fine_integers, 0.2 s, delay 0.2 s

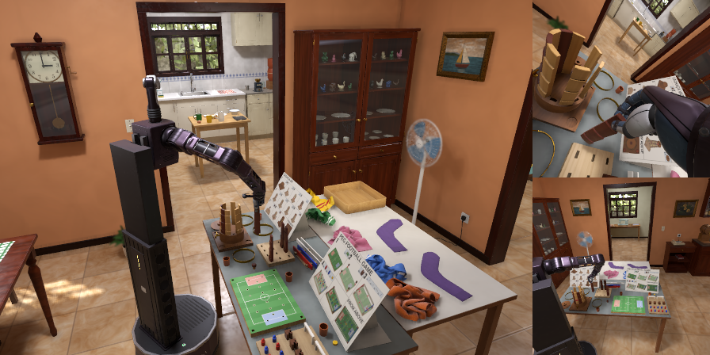R 351 -394 236, 0 0 -100, 70 71 0, 3, tips 14 35 104, 18 51 104, 3 50 103, -9 34 56, -18 33 50. Base. Camera -905 -1555 1127, 70 61 -38, 65 -76 -2
35083,-39406,23640,11866,29065,9,336,1435,3464,10395,1832,5140,10445,272,4979,10274,-856,3355,5580,-1814,3321,5031,0,0,0

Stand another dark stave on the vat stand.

35277,-35560,24881,2110,31429,59,0,1460,4923,9800,1779,4431,10211,322,4463,10047,-858,3356,5585,-1783,3276,5085,5,-8,4
